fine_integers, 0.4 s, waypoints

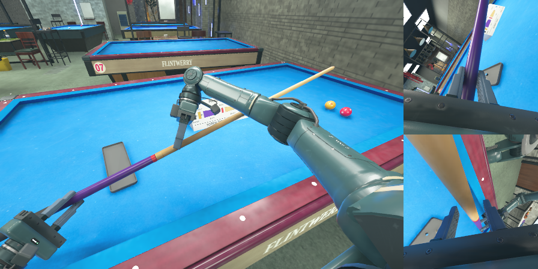R 500 -129 232, -47 49 -73, -78 16 61, 46. L 495 171 144, 73 -68 -2, -27 -26 -93, 23. Base. Head -24 36. Camera 110 -35 555, 74 -33 -59, -41 -91 0
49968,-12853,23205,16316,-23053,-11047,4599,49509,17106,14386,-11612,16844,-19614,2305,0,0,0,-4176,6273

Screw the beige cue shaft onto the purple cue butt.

49895,-12888,23269,18825,-23700,-9574,4599,49439,16959,14515,-13344,18207,-19304,48,0,2,-1,-4164,6272
